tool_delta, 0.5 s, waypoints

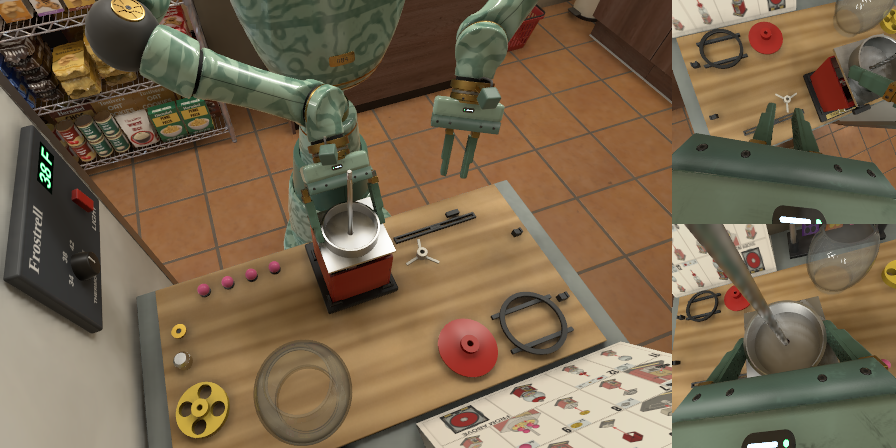R 1 605 392, 23 70 -68, -94 0 -33, 101. L 190 571 485, -12 82 -56, -98 0 22, 24. Base. Camera 792, -3 84 55, 100 4 0

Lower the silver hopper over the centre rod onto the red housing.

R489500509500500500490 L500500500 B500500500
